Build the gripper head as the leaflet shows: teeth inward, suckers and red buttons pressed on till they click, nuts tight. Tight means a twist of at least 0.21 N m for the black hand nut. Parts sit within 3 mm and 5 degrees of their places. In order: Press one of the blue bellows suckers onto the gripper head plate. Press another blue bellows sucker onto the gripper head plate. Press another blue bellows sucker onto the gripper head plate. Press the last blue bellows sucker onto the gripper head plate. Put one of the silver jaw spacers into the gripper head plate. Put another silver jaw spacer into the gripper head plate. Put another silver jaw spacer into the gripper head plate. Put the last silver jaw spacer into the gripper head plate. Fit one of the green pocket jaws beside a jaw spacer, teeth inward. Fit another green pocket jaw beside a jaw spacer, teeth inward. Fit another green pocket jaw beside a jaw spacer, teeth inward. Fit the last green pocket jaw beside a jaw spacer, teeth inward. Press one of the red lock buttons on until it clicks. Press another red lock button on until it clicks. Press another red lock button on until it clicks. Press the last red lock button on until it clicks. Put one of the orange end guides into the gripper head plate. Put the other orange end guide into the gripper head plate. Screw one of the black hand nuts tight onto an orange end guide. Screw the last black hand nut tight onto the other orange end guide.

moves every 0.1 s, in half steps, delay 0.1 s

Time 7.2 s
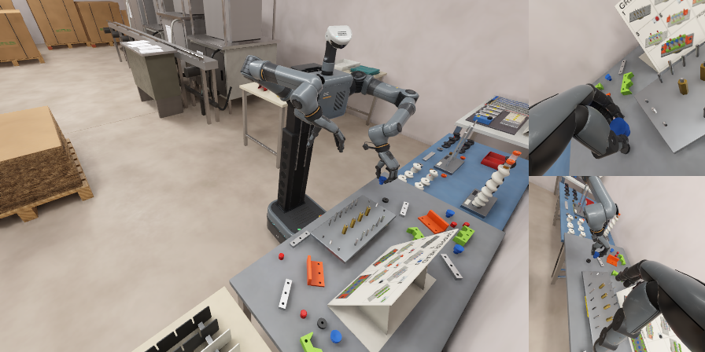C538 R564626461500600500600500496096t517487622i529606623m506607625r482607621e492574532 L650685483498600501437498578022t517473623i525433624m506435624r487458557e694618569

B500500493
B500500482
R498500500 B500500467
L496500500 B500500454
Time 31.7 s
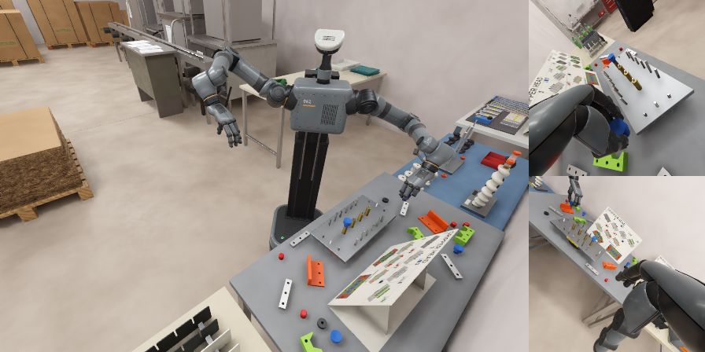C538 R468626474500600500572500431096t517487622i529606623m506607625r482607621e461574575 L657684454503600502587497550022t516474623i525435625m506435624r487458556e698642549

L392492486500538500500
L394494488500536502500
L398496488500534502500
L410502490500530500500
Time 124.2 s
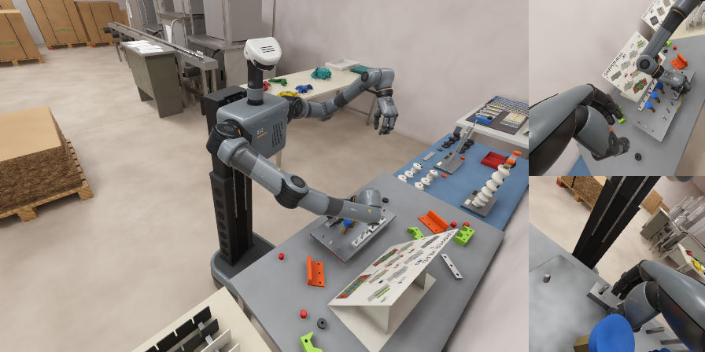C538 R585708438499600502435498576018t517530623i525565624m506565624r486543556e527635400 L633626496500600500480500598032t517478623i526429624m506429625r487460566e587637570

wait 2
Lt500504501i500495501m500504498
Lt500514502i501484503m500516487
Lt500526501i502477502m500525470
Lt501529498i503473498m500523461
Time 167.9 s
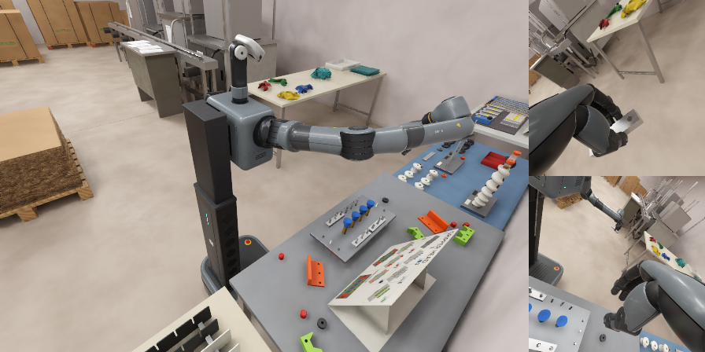C538 R636625453500600501453500588033t517522624i526571625m506571624r487540567e571591404 L479713666500600499509499400018t517470623i525435624m506435624r486458557e422670575

R500500496 L502498500 B501500461
L502496496 B500500450
B500500441
R498500496 B500500433
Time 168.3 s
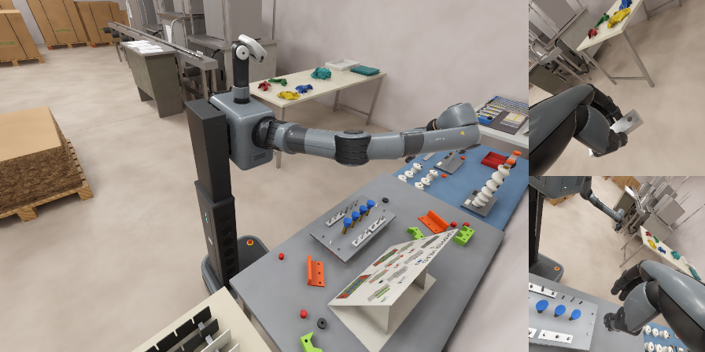C538 R630625430500600500466500594033t517522624i526571625m506571624r487540567e559591391 L506713663500600499495499400018t517470623i525435625m506436624r486458557e436670581

R500500498 L502500500 B500500428
B500500423
R498500498 B500500421
B500500421
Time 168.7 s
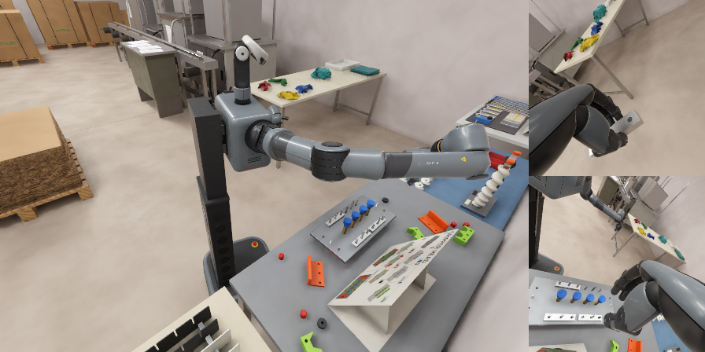C538 R617625400500600500485500599033t517522624i526571625m506571624r487540567e537591373 L541714653499600499476499403018t517470623i525436625m506436624r486458557e459670586

B500500424
B500500428
B500500433
B500500442
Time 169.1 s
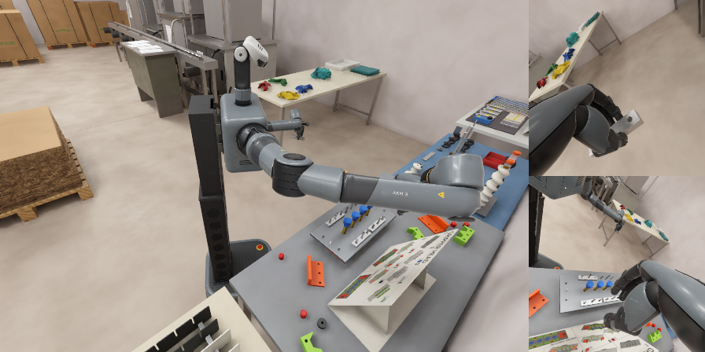C538 R595625370500600500507500600033t517522624i526571625m506571624r487540567e511591362 L576714633499600499455499411018t517470623i525436625m506436624r486458557e481670586

R500500502 B500500452
L498498502 B500500463
R502498502 B500500475
R502498504 L498500504 B500500488
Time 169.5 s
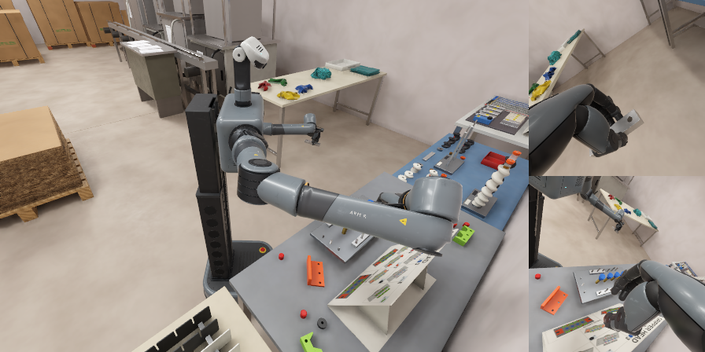C538 R578625354500600500521499598033t517522624i526571625m506571624r487540567e497591358 L596713617499600499443499418018t517470623i525436625m506436624r486458557e493670584

R504500504 L498500504
hold
hold
hold
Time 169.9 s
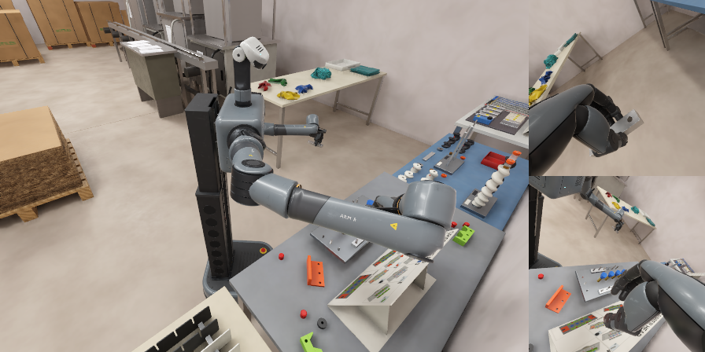C538 R577625353500600500522500598033t517522624i526571625m506571624r487540567e496591358 L597714616499600499442499418018t517470623i525436625m506436624r486458557e493670584

hold
L500478486500504500500
L503458468500510500500
L503450444500520500500
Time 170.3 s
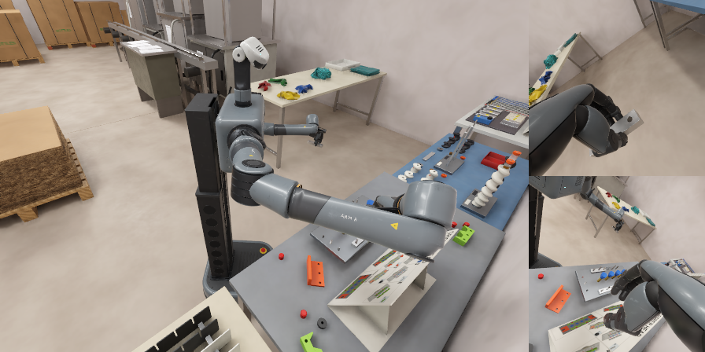C538 R577625353500600500522500598033t517522624i526571625m506571624r487540567e496591358 L597709613499600499439499420018t517470623i525436625m506436624r486458557e493670585

L504454422500526500500
L506458406500530500500
L506462398500534502500e500496504
L506466396500536502500e504496504
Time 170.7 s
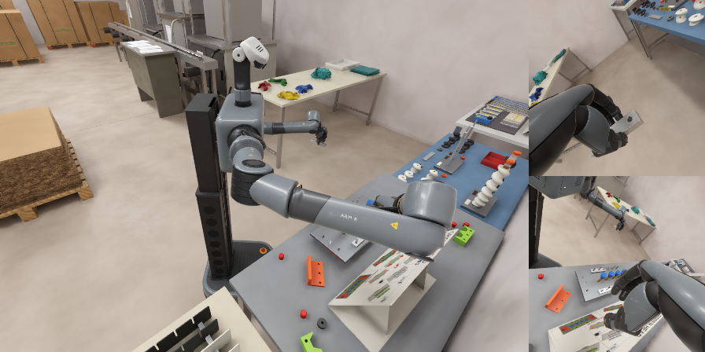C538 R577625353500600500522500598033t517522624i526571625m506571624r487540567e496591358 L598701597499600500426499433018t517470623i525436625m506436624r486458557e492669585

L506470396500534500500e508498502
L506474396500534500500
L508474394500536500500
L508476392500536500500
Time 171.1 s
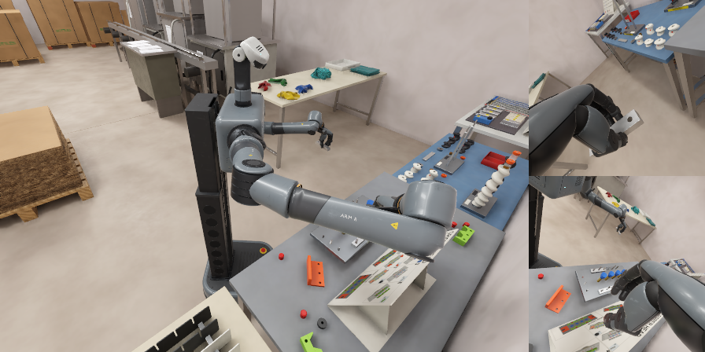C538 R577625353500600500522500598033t517522624i526571625m506571624r487540567e496591358 L600695575499600501411499454018t517470623i525436625m506436624r486458557e495669585

L506478392498536500500
L506480392498536500500
L506480394500536500500
L506482394500536500500
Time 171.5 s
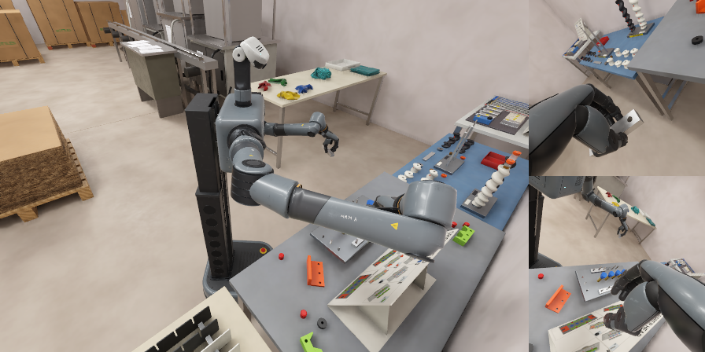C538 R577625353500600500522500598033t517522624i526571625m506571624r487540567e496591358 L602691551499600501402499480018t517470623i525436625m506436624r486458557e502670583

L506482392498536500500
L508484392498536500500e552498483
L508486392500536500500
L506486394500536500500
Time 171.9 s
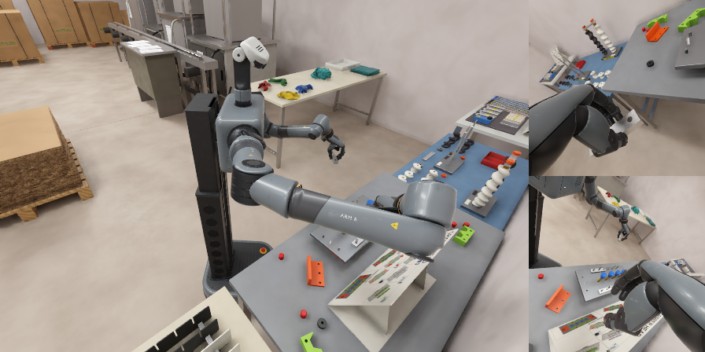C538 R577625353500600500522500598033t517522624i526571625m506571624r487540567e496591358 L603687528499600502400499507018t517470623i525436625m506436624r486458557e513670579

L506486392498536500500
L506488392498536500500
L506490392498536498500
L506490392498536498500
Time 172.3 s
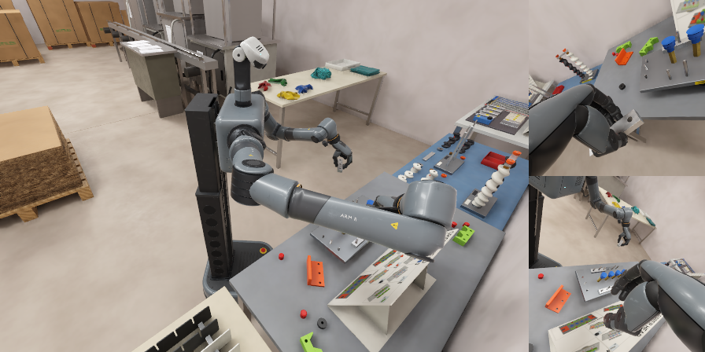C538 R577625353500600500522500598033t517522624i526571625m506571624r487540567e496591358 L605685505500600502406499533018t517470623i525436625m506436624r486458557e525670571

L506492392498536500500
L506494392498536500500
L506496392498536498500
L506500394498536498500
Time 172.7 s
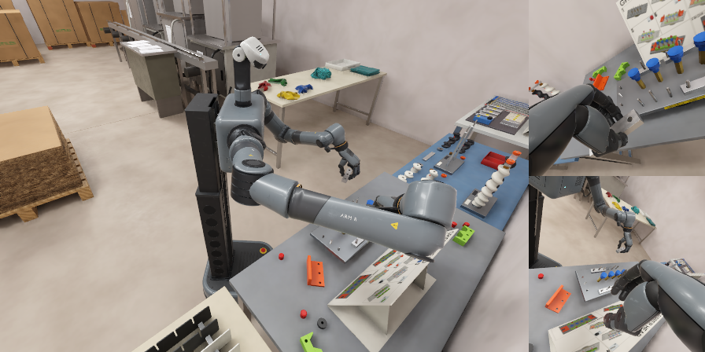C538 R577625353500600500522500598033t517522624i526571625m506571624r487540567e496591358 L607684481500600501418500557018t517470623i525436625m506436624r486458557e537667560

L506504398500534500500
L506510412498530500500
L504516430498524498500
L501528460498514498500
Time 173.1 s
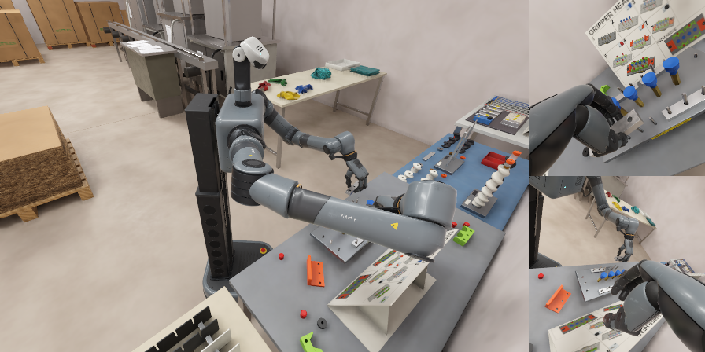C538 R577625353500600500522500598033t517522624i526571625m506571624r487540567e496591358 L608685461501600501434500575018t517470623i525436625m506436624r486458557e545664549

L500532484
L500524500
L500506502
hold
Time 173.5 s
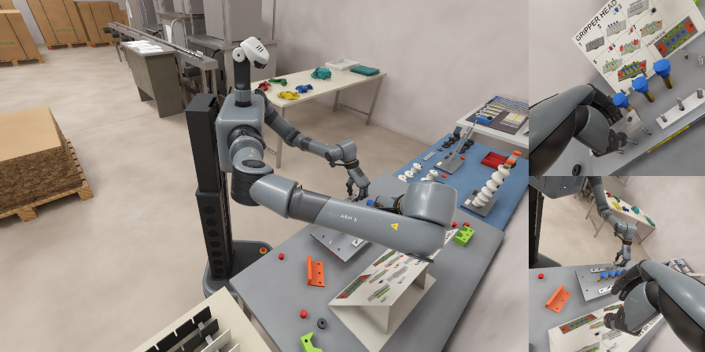C538 R577625353500600500522500598033t517522624i526571625m506571624r487540567e496591358 L608691457501600500437501578018t517470623i525436625m506436624r486458557e544665547

hold
L498510500500502500500
L496522500500502498500
L496522500500502498500
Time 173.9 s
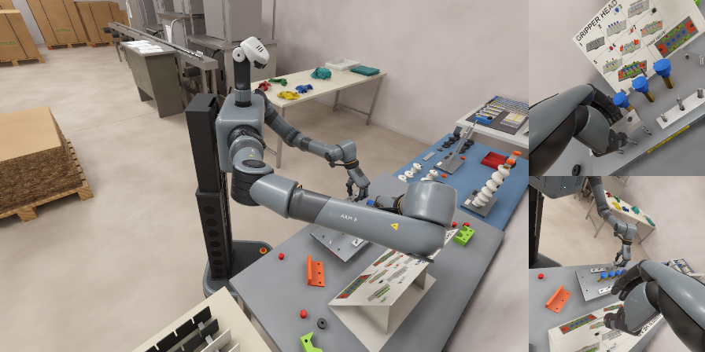C538 R577625353500600500522500598033t517522624i526571625m506571624r487540567e496591358 L608692457502600500438501578018t517470623i525436625m506436624r486458557e543666548

L498514500
L500512500
L500512500
hold
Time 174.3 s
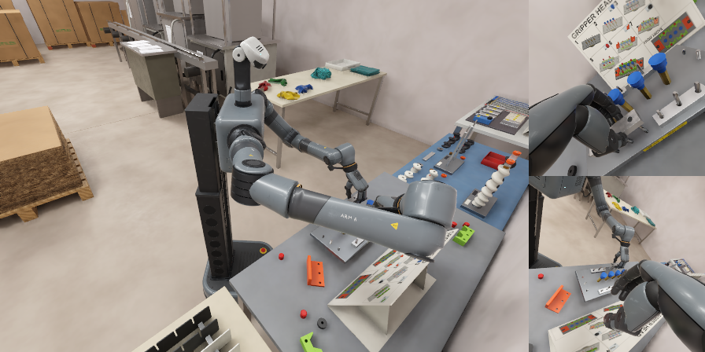C538 R577625353500600500522500598033t517522624i526571625m506571624r487540567e496591358 L608696457502600500438501579018t517470623i525436625m506436624r486458557e542666548

hold
hold
L500514500
L500528500
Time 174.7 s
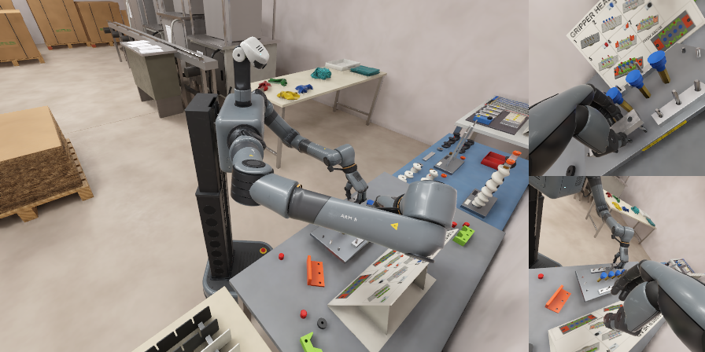C538 R577625353500600500522500598033t517522624i526571625m506571624r487540567e496591358 L608696457502600500438501579018t517470623i525436624m506436624r486458557e542667548

L500536500
L500534500
L498534500
L500532500
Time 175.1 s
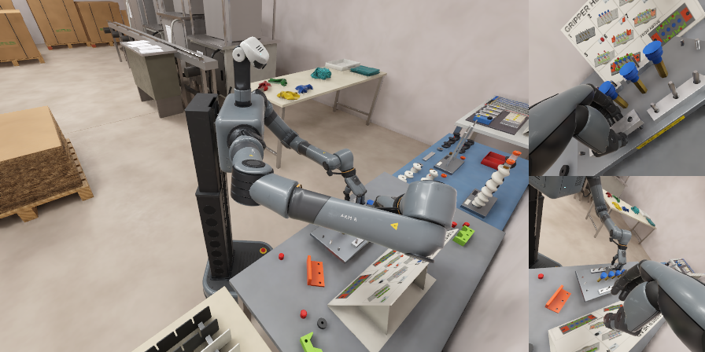C538 R577625353500600500522500598033t517522624i526571625m506571624r487540567e496591358 L608704457502600500438501579018t517470623i525436624m506436624r486458557e540668548

L500526500
L500518502
L498510500
hold
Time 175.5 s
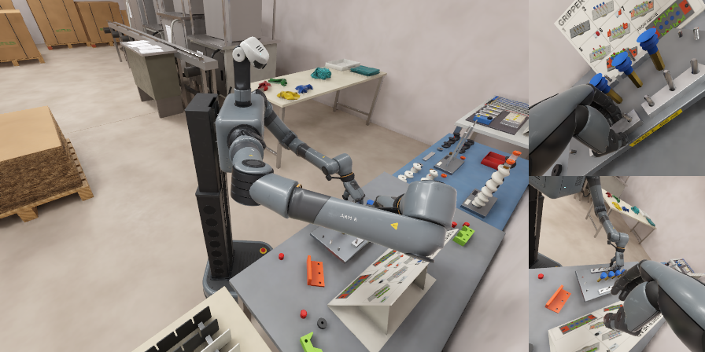C538 R577625353500600500522500598033t517522624i526571625m506571624r487540567e496591358 L608709457502600500438501579018t517470623i525436624m506436624r486458557e539669547

L500502500
hold
Lt503479493i499512496m500510496
Lt501493498i500504499m500503499
Lt500501500i500499500m500499500
Lt500501500i500499500m500499500
Lt500501500i500498500m500498500
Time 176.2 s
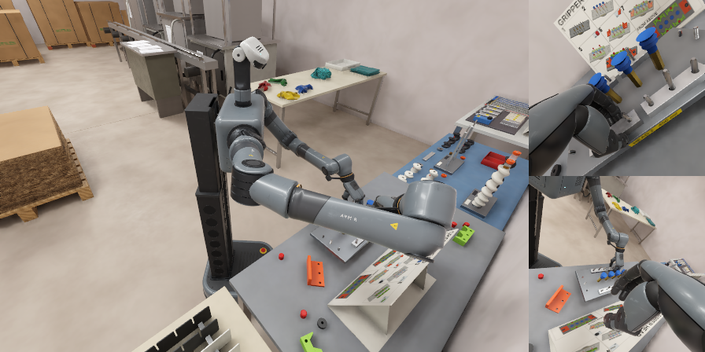C538 R577625353500600500522500598033t517522624i526571625m506571624r487540567e496591358 L608709457502600500438501579022t517473623i525434625m506434624r486458557e539669547

L500502502t500502500i500498500m500498500
Lt500505500i501495500m500495500r500501501
Lt500506500m500495500r500501505
Lm500497500r500502506
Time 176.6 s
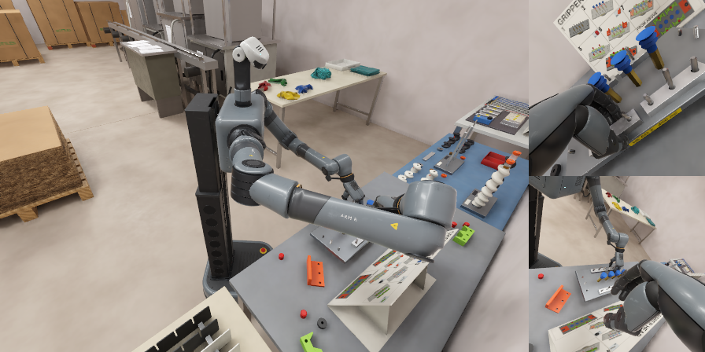C538 R577625353500600500522500598033t517522624i526571625m506571624r487540567e496591358 L607709457502600500438501579032t517477623i526429625m506429624r487459560e539669547

Lt500502500r500502506
L500496500t500499500r500501505
L500472500t500499500
L500446500r500499502
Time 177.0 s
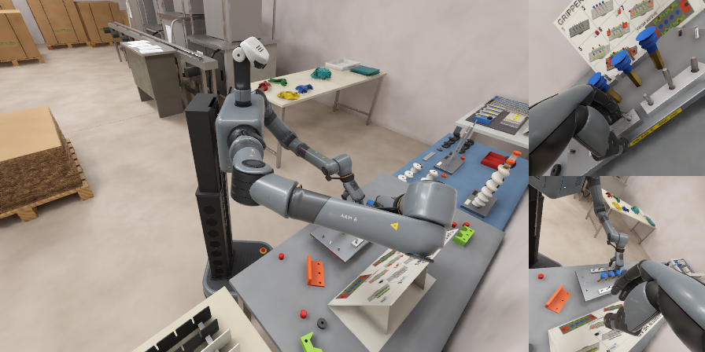C538 R577625353500600500522500598033t517522624i526571625m506571624r487540567e496591358 L608705457503600500438502579032t517478623i526429625m506429624r487460566e539669547

L500434500
L500434500r500500501
L500434500
L500434500
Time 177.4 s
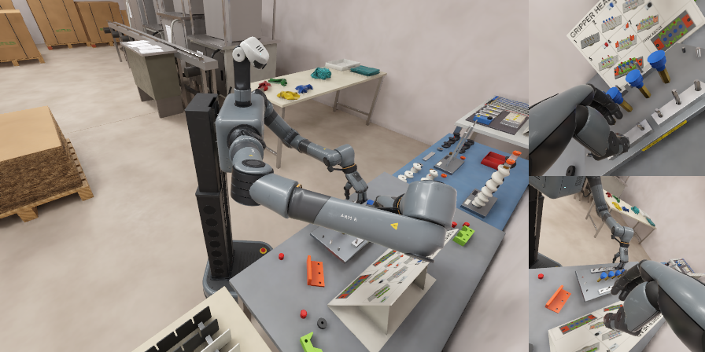C538 R577625353500600500522500598033t517522624i526571625m506571624r487540567e496591358 L608691457503600500438502579032t517478623i526429625m506429624r487460567e543666548

L500434500
L500440500
L498462500
hold
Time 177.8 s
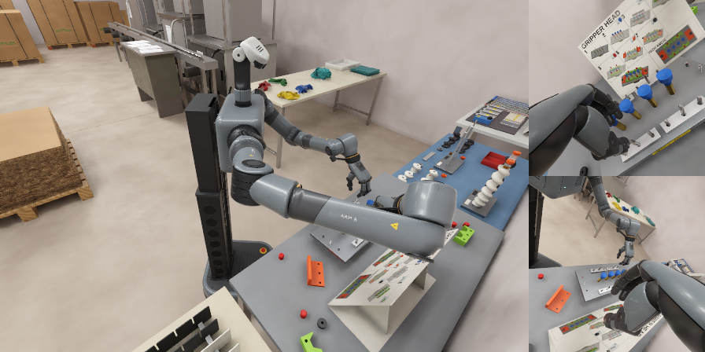C538 R577625353500600500522500598033t517522624i526571625m506571624r487540567e496591358 L608681457502600500438501579032t517478623i526429625m506429624r487460567e546663547

L500498500
hold
hold
B500500496
B500500488
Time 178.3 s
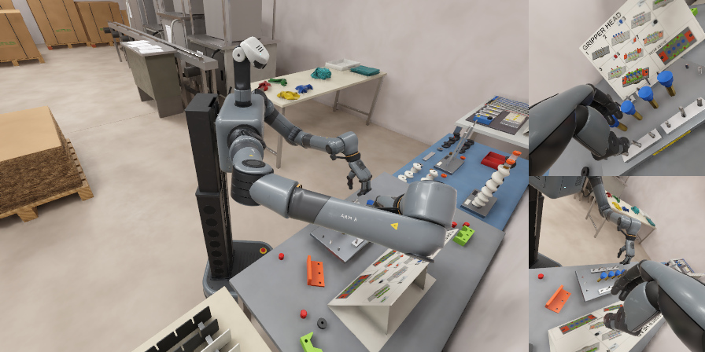C538 R577625353500600500522500598033t517522624i526571625m506571624r487540567e496591358 L608681457502600500438501579032t517478623i526429625m506429624r487460567e546663547

B500500479
R498500498 B500500470
B500500463
R496500498 L498500498 B500500455
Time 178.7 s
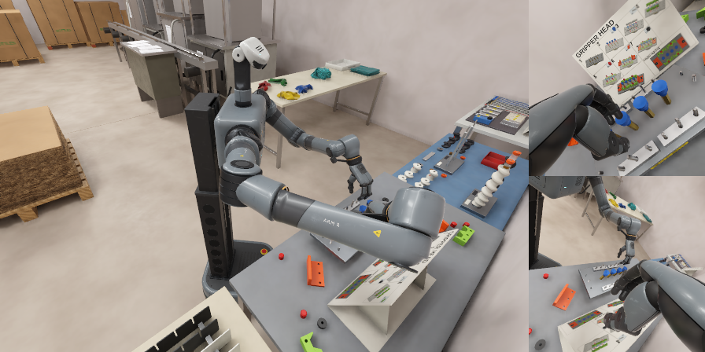C538 R566625345500600500529500596033t517522624i526571625m506571624r487540567e486591356 L605681446502600500445501583032t517478623i526429625m506429624r487460567e551663540

L498500498 B500500449
B500500443
R498500500 B500500437
B500500431
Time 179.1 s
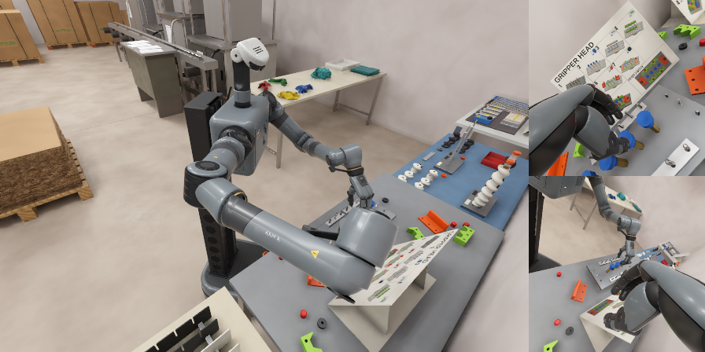C538 R542625331500600500545500589033t517522624i526571625m506571624r487540567e464591355 L597681424502600499459501591032t517478623i526429625m506429624r487460567e560663526

L498498498 B500500426
B500500422
R496498500 B500500419
B500500417
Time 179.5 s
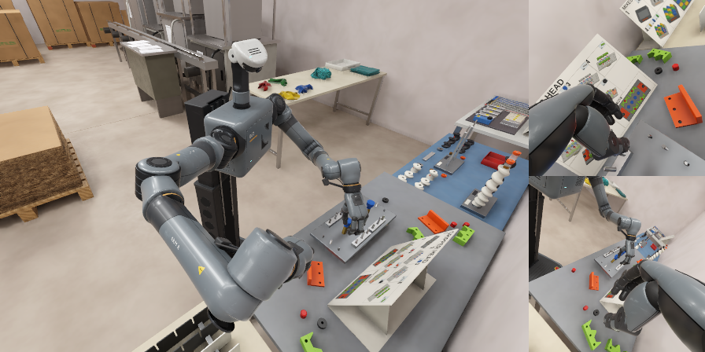C538 R500625318500600500566500575033t517522624i526571625m506571624r487540567e436591360 L577681393502600499484501599032t517478623i526429625m506429624r487460567e567662505

B500500416
B500500415
B500500415
B500500416
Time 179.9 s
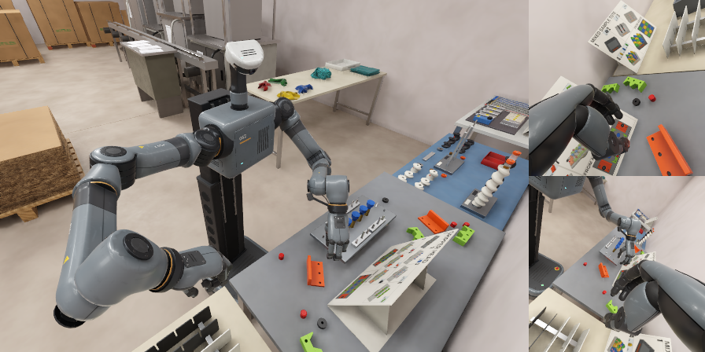C538 R463625315500600500581500559033t517522624i526571625m506571624r487540567e406591373 L555681372502600499506501600032t517478623i526429625m506429624r487460567e570662480

B500500418
B500500421
B500500425
B500500429
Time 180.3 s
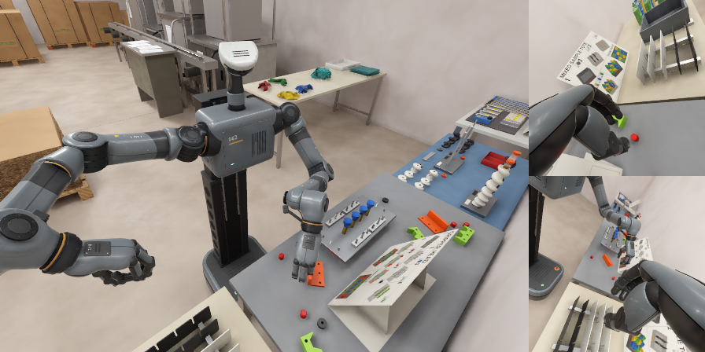C538 R420625323501600500593499535033t517522624i526571625m506571624r487540567e382591391 L523681354501600498532501595032t517478623i526429625m506429624r487460567e566662457

R502500500 B500500434
B500500440
L502500500 B500500446
B500500453
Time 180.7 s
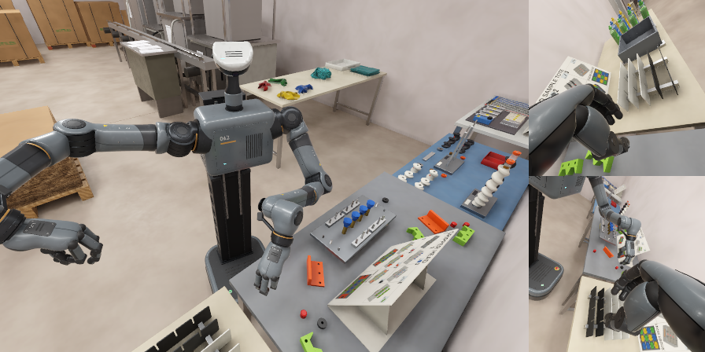C538 R395625333501600500598499520033t517522624i526571625m506571624r487540567e367591409 L502681347501600498546501589032t517478623i526429625m506429624r487460567e560662440

R504498500 B500500461
L504500502 B500500469
B500500477
R504500500 B500500485
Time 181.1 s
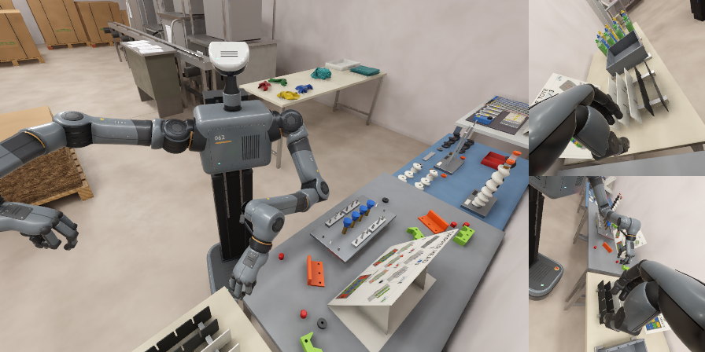C538 R380625342501600500600499510033t517522624i526571625m506571624r487540567e360591419 L488681345501600498555501583032t517478623i526429625m506429624r487460567e555663432

R504500498 L504500500
hold
hold
hold
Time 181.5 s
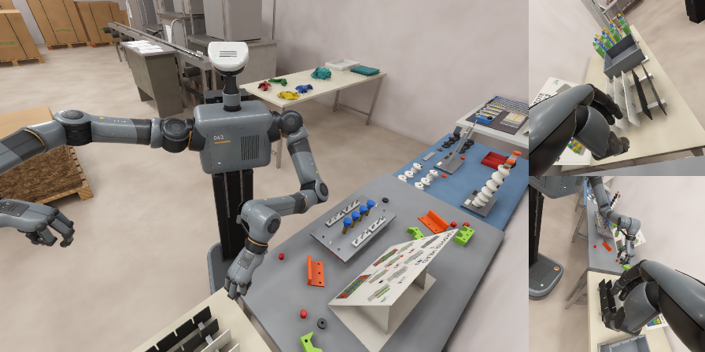C538 R380625342500600500600500509033t517522624i526571625m506571624r487540567e359591420 L488681345501600498556501583032t517478623i526429625m506429624r487460567e555663431

hold
hold
L518486508500494500500t500502500i500498500m500498500
L542472517502486500500t500508500i501492500m500492500
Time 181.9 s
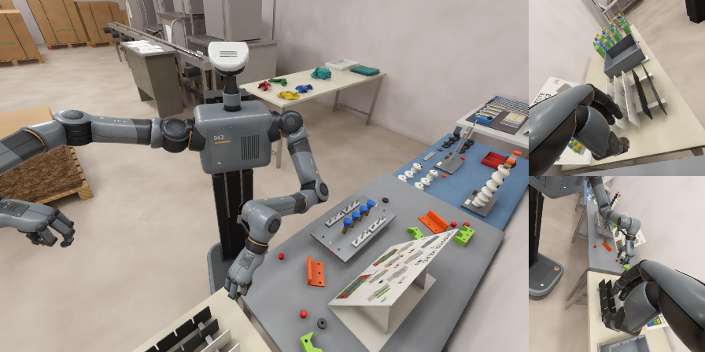C538 R380625342500600500600500510033t517522624i526571625m506571624r487540567e359591420 L489680345501600498554501584033t517478623i526428625m506429624r487460567e556663432

L567468528502478500500t500512500i501488500m500488500
L583470534504472502500
L595474538504468502500
L599478540504468502500
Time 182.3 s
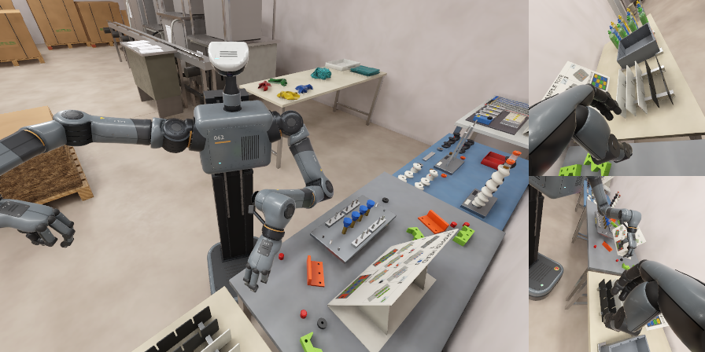C538 R380625342500600500600500510033t517522624i526571625m506571624r487540567e359591420 L506673352500600500537500593055t517489623i527417625m506417624r487460567e563665439

L601482540504466502500
L601484540504466500500
L603486540504466500500
L603488542504466502500
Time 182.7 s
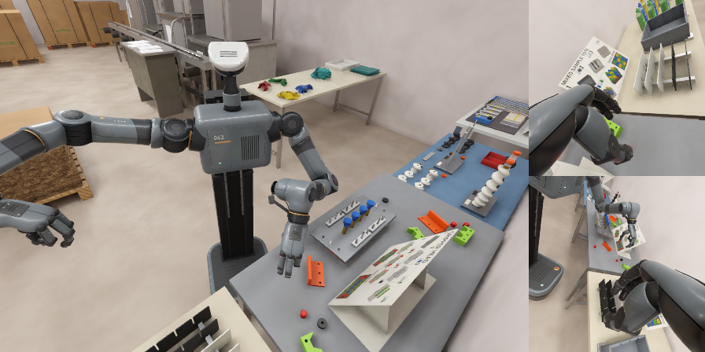C538 R380625342501600500600499510033t517522624i526571625m506571624r487540567e359591420 L527670361498600501513499599056t516490623i527417625m506417624r487460567e571666451

L603490542504466502500
L601492542504466502500
L603492540504464502500
L603494540504464502500
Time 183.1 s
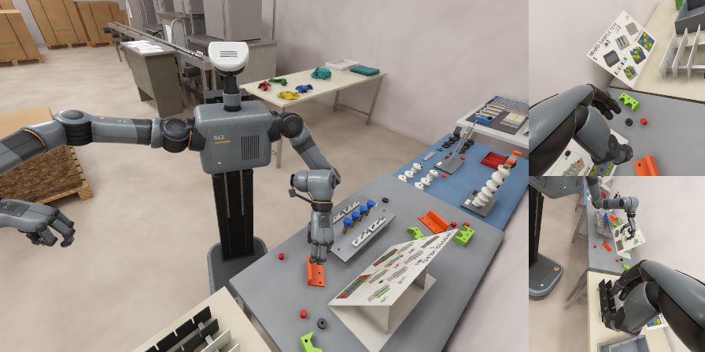C538 R380625342501600500600500510033t517522624i526571625m506571624r487540567e359591420 L549668370495600503487497599057t516490623i527417625m506417624r487460567e576667464

L603496542504466504500
L603496542502466504500
L603498542502466502500
L603498542502466502500
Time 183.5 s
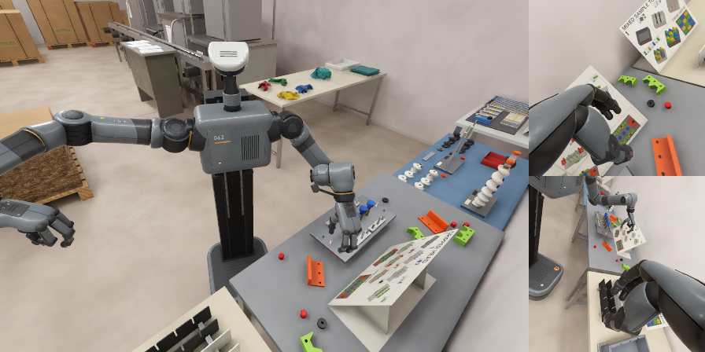C538 R380625342500600500600500509033t517522624i526571625m506571624r487540567e359591420 L571667379492600502463495593057t516490623i527417625m506417624r487460567e578668475

L603500540502464502500
L603502540502464502500
L603504542502466502500
L601504542500466504500
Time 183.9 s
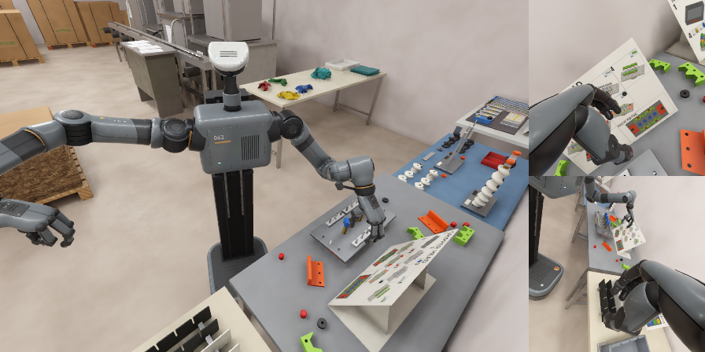C538 R380625342500600500600500509033t517522624i526571625m506571624r487540567e359591420 L596667390488599500438492578057t516490623i527417625m506417624r487460567e578668482

L601506542500466504500
L601508542500466502500
L601510542500466502500
L601512542500466502500
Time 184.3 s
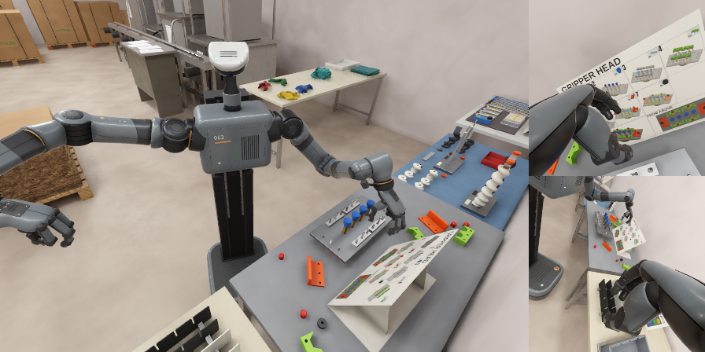C538 R380625342500600500600500509033t517522624i526571625m506571624r487540567e359591420 L615669398486599497422491562057t516490623i527417625m506417624r487460567e578667486

L601516542500466502500
L601518542500464502500
L599522540500466502500
L599524540498466502500e512488502
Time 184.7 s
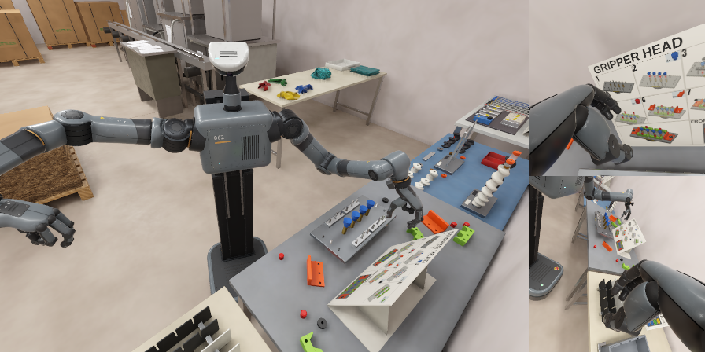C538 R380625342500600500600500509033t517522624i526571625m506571624r487540567e359591420 L637672407485599493409489540057t516490623i527417625m506417624r487460567e580666487

L597528540498466502500
L597534540498466502500
L593540538498468502500
L591546536498470500500
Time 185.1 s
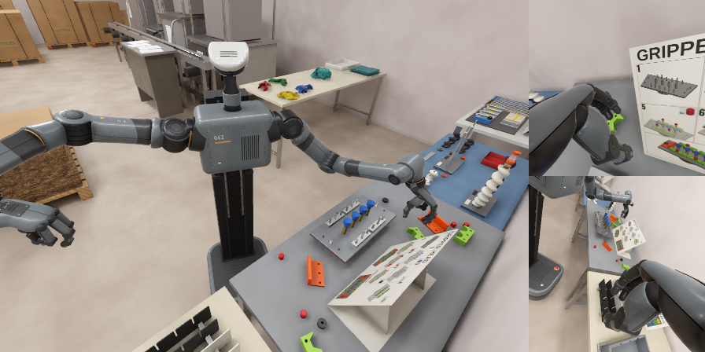C538 R380625342500600500600500509033t517522624i526571625m506571624r487540567e359591420 L657680416484598488402486517057t516490623i527417625m506417624r487460567e583663486

L587556536498470500500
L579564532498472500500
L567576528498476500500
L556582521498480498500
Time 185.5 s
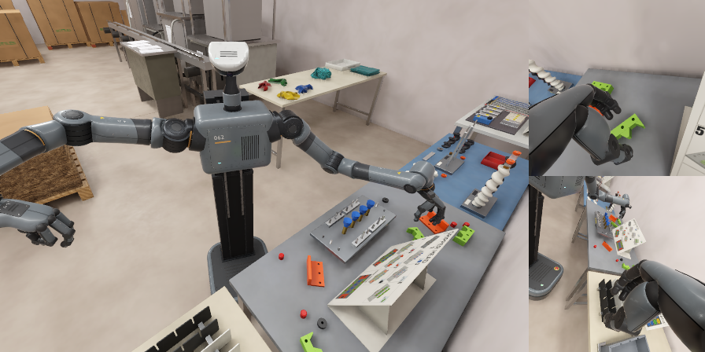C538 R380625342500600500600500509033t517522624i526571625m506571624r487540567e359591420 L675693423486598483401485497057t516490623i527417625m506417624r487460567e585661482

L536580513498486498500
L520572504
L508562502500498498500
L502546500
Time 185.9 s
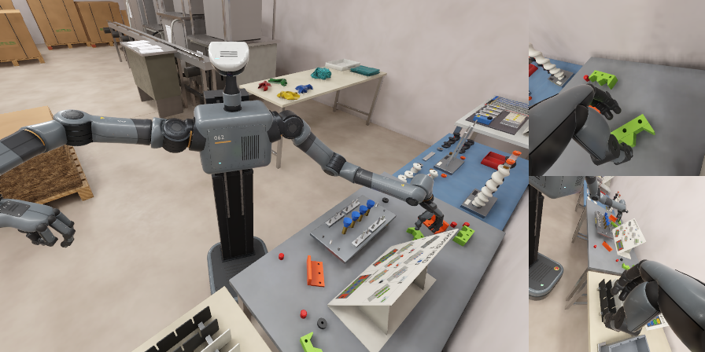C538 R380625342500600500600500509033t517522624i526571625m506571624r487540567e359591420 L680710425487598482401485491057t516490623i527417625m506417624r487460567e584662478

L500526498
hold
hold
L498500500
L498504502
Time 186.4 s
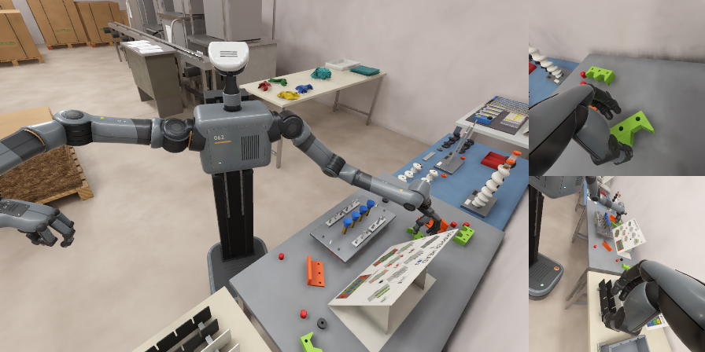C538 R380625342500600500600500509033t517522624i526571625m506571624r487540567e359591420 L680712425488598482401486491057t516490623i527417625m506417624r487460567e584662477

L500516504
L502530506
L502538504
L500538502498498500500
